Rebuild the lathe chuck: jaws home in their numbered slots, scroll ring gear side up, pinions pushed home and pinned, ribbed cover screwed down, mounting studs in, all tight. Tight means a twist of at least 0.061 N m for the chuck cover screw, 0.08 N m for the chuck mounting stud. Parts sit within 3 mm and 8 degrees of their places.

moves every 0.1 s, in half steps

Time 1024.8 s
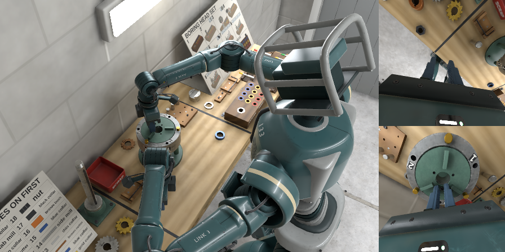C549 R464768477500600501532501405012e532712509 L479759396500600500499500600030e482699321

R500500500500382500500
R500500500502384501500
R500500500502382501500
R500500500500380500500
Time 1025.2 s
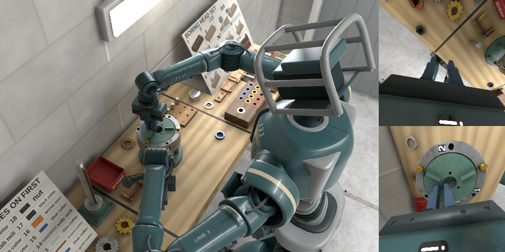C549 R464769477500600501597501477012e532711509 L479759396500600500499500600030e482699321

R500500500501382498500
R500500500501384498500
R500500500500380500500
R500498500500382500500
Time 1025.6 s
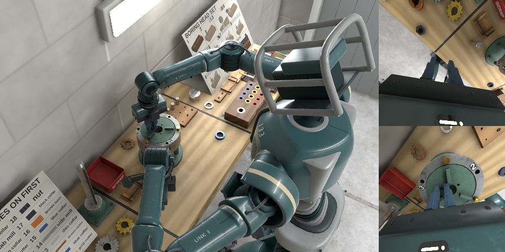C549 R464769477500600501579500562012e532711509 L479759396500600500499500600030e482699321

R500500500500382500500
R498500499500382500500
R500500500500382500500
R500500500500382500500
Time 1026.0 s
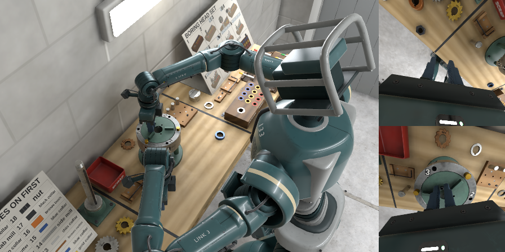C549 R464768477500600500501500600012e532711509 L479759396500600500499500600030e482699321

R500500500502408501488
R500500500502456501500
hold
hold
